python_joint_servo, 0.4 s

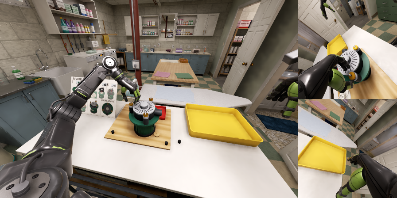R joints 119 44 -94 84 -96 81 -137, 578 -238 1209, -1 0 -100, 100 -4 -1, 96, tips 15 -12 123, 21 106 124, 4 106 125, -13 107 122, -28 104 102. L joints 71 59 -38 78 104 -102 -52, 480 361 1100, 0 1 -100, -27 96 1, 37, tips 15 -21 124, 24 -73 125, 7 -73 125, -10 -40 66, -21 -39 59. Torso joints 435. Base. Camera 102 42 1425, 74 39 -55, 47 -88 0
right.servo_j([2.072, 0.761, -1.638, 1.463, -1.672, 1.413, -2.398])
right.gripper.move(0.096)
right.move_thumb(0.015, -0.012, 0.123)
right.move_index(0.021, 0.106, 0.124)
right.move_middle(0.004, 0.106, 0.125)
right.move_ring(-0.013, 0.107, 0.122)
right.move_little(-0.028, 0.104, 0.102)
left.servo_j([1.235, 1.028, -0.666, 1.364, 1.812, -1.777, -0.915])
left.gripper.move(0.037)
left.move_thumb(0.015, -0.021, 0.124)
left.move_index(0.024, -0.073, 0.125)
left.move_middle(0.007, -0.073, 0.125)
left.move_ring(-0.010, -0.040, 0.066)
left.move_little(-0.021, -0.039, 0.059)
torso.move(0.435)
base.move(0.000, 0.000, 0.000)

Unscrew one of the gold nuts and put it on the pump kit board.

left.servo_j([1.174, 1.042, -0.663, 1.387, 1.809, -1.731, -0.936])
left.gripper.move(0.011)
left.move_thumb(0.015, -0.035, 0.124)
left.move_index(0.024, -0.058, 0.125)
left.move_middle(0.007, -0.060, 0.125)
left.move_little(-0.021, -0.040, 0.059)
